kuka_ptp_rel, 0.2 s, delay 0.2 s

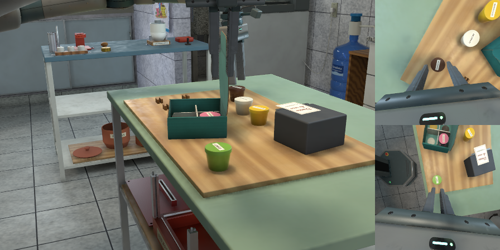R joints 111 44 -95 98 -69 87 -27, 615 -214 226, 4 19 -98, 99 -16 0, 16. L joints 98 27 -106 48 105 -80 -22, 815 308 84, 8 -7 -99, -65 -76 0, 62. Torso joints 617. Base. Camera 403 -947 377, 18 93 -32, 98 -20 -2

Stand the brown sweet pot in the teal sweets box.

L: PTP_REL {A1 -0.61, A2 0.10, A3 0.04, A4 0.18, A5 -0.26, A6 0.58, A7 0.08}
